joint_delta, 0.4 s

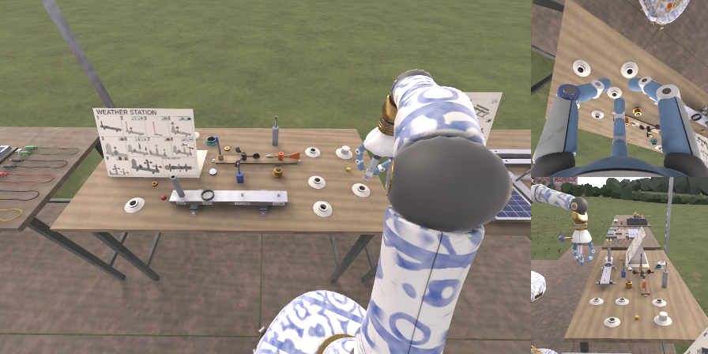R joints -31 23 -34 84 13 77 -115, 530 52 270, 0 0 -100, -36 93 0, 30, tips 0 -23 147, 20 11 146, -20 11 146. Torso joints 554. Base. Head 21 48. Camera 13 180 726, 62 24 -74, 37 -93 0

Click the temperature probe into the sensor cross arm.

R498503498508503491498500t500500500i500501500m500500500 T533
